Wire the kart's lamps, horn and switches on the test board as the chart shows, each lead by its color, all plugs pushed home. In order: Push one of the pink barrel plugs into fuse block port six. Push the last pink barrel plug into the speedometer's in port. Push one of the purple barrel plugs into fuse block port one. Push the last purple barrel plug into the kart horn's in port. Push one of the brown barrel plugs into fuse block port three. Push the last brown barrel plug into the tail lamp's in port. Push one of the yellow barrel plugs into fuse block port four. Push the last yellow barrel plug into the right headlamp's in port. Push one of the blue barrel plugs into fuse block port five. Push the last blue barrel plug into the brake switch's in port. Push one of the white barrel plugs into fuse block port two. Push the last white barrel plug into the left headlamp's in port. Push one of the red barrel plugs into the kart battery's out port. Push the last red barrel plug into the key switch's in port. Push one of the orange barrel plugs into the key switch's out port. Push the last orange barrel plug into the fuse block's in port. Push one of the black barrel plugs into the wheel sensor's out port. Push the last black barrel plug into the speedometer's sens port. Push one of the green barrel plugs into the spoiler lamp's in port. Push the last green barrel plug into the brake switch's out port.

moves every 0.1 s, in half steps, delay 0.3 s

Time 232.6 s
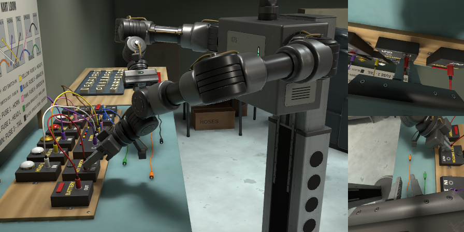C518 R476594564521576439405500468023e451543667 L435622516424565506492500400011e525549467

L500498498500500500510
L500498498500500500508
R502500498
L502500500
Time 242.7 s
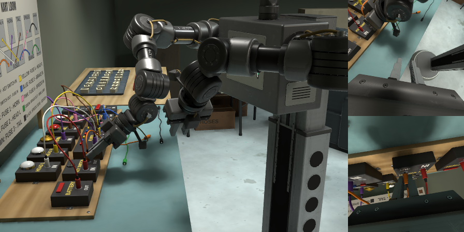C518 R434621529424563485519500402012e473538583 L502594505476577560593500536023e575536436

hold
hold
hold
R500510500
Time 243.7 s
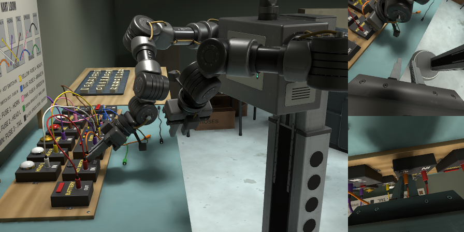C518 R434622529425565485519500402012e472538583 L501594504476577560593500537023e575536436

hold
R500498500500500500510
R500498500500500500507
hold
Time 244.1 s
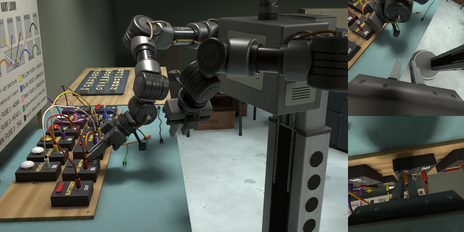C518 R434622529425564485519500402012e473538583 L501594504476577560593500537023e575536436

hold
R504498501 L500494500
R510492504 L500482500
R523480506 L500458500
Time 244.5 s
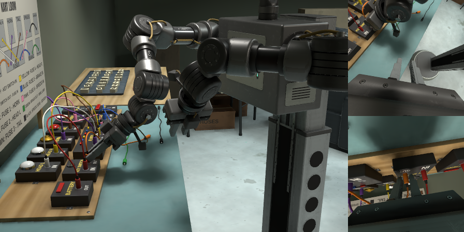C518 R434622529425564485519500402019e473538583 L501594504476577560593500537023e575536436

R539468509496500499500 L500430502
R553454509488502496504 L500410502
R565444511477504492500e509432510 L502404502
R564442515464506486500e509416518 L500416500
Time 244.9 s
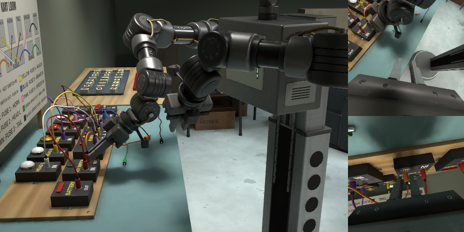C518 R437620529425565485519500402019e473536583 L501589504476577560593500537023e575534436

R562448518455508478500e501416533 L500438500
R549462522450510471500e477444555 L500466502
R534474524449512467500e455468576 L498484502500500498500
R524484526451514463500 L498496502
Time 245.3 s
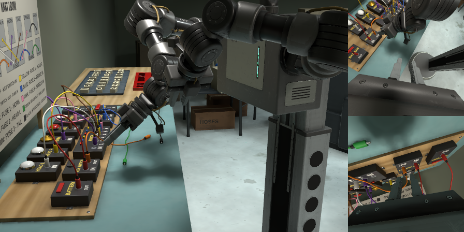C518 R449610531428565475516482403023e474525584 L501572504476577560593500537023e577526437

R522488526452514460500e430516604
R524486526457512456500
R524486528459514455500
R524486528462514451500
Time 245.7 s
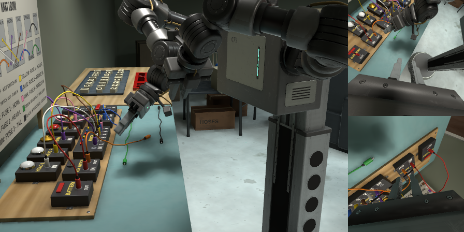C518 R456605536440568458501449414023e468517597 L501569504477577560593499537023e576524438

R526486529466514448500
R526486529471514444500
R526486529475514445500
R528486529479516444500
